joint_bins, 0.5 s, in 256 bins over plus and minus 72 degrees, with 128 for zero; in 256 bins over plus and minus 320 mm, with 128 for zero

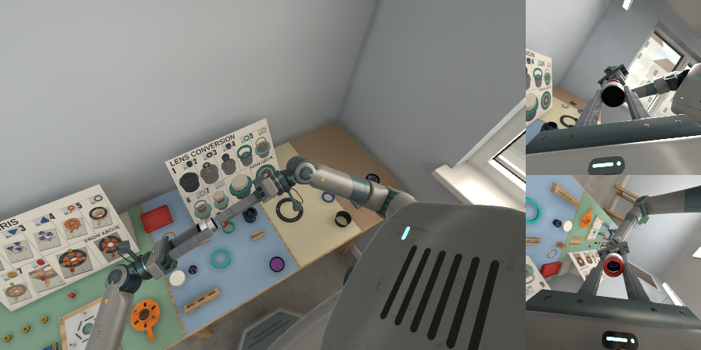R joints 28 34 -41 124 -90 51 -149, 454 41 322, 0 97 -26, -35 24 90, 46. L joints 10 41 -29 106 -34 58 126, 453 94 308, 0 -97 26, -74 18 65, 50. Torso joints 923. Base. Camera 123 120 1004, 49 -30 -82, -49 -87 3

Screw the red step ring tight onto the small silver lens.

128 125 127 127 125 129 180 70 123 119 141 128 116 135 88 79 128 128 128 128
